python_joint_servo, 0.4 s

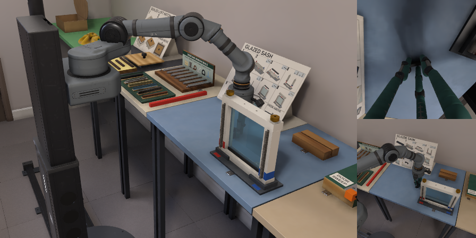R joints -28 64 76 56 -15 57 156, 588 -211 17, 0 0 -100, -47 -89 0, 30. Torso joints 879. Base. Camera -294 -1278 769, 44 77 -45, 87 -49 1
arm.servo_j([-0.492, 1.124, 1.328, 0.972, -0.263, 0.987, 2.731])
arm.gripper.move(0.030)
torso.move(0.879)
base.move(0.000, 0.000, 0.000)

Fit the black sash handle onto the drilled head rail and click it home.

arm.servo_j([-0.488, 1.118, 1.329, 0.969, -0.264, 0.991, 2.732])
arm.gripper.move(0.000)
